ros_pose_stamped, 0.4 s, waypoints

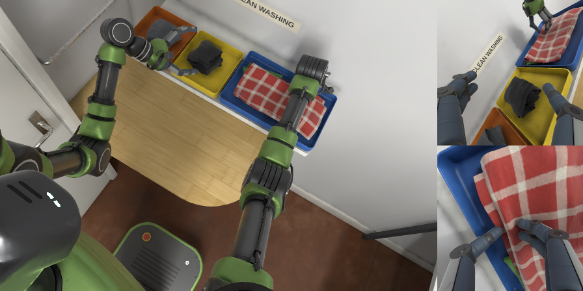R 813 -163 381, 7 0 -100, -98 20 -7, 26, tips 0 -22 145, 12 21 146, -12 21 146. L 668 199 488, 80 -54 -28, -54 -44 -72, 111, tips 0 65 146, 12 -63 147, -12 -63 147. Base. Camera 126 -110 1284, 37 9 -93, 50 -86 11
right_pose: {position: {x: 0.8130, y: -0.1630, z: 0.3814}, orientation: {x: -0.630, y: 0.776, z: -0.023, w: 0.026}}
right_gripper: {position: 0.0264}
right_thumb: {thumb_x: 0.0000, thumb_y: -0.0224, thumb_z: 0.1451}
right_index: {index_x: 0.0115, index_y: 0.0210, index_z: 0.1461}
right_middle: {middle_x: -0.0115, middle_y: 0.0211, middle_z: 0.1462}
left_pose: {position: {x: 0.6684, y: 0.1988, z: 0.4878}, orientation: {x: -0.602, y: 0.524, z: -0.597, w: 0.075}}
left_gripper: {position: 0.1111}
left_thumb: {thumb_x: 0.0000, thumb_y: 0.0649, thumb_z: 0.1459}
left_index: {index_x: 0.0115, index_y: -0.0633, index_z: 0.1469}
left_middle: {middle_x: -0.0115, middle_y: -0.0632, middle_z: 0.1474}
base: {forward: 0.0000, left: 0.0000, turn_left: 0.000}

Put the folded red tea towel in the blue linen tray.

right_pose: {position: {x: 0.8077, y: -0.1619, z: 0.3807}, orientation: {x: -0.630, y: 0.776, z: -0.023, w: 0.026}}
right_gripper: {position: 0.0000}
right_thumb: {thumb_x: 0.0000, thumb_y: -0.0052, thumb_z: 0.1397}
right_index: {index_x: 0.0115, index_y: 0.0068, index_z: 0.1426}
right_middle: {middle_x: -0.0115, middle_y: 0.0069, middle_z: 0.1427}
left_pose: {position: {x: 0.6684, y: 0.1989, z: 0.4878}, orientation: {x: -0.603, y: 0.524, z: -0.597, w: 0.075}}
left_thumb: {thumb_x: 0.0000, thumb_y: 0.0644, thumb_z: 0.1459}
left_index: {index_x: 0.0115, index_y: -0.0634, index_z: 0.1468}
left_middle: {middle_x: -0.0115, middle_y: -0.0635, middle_z: 0.1473}
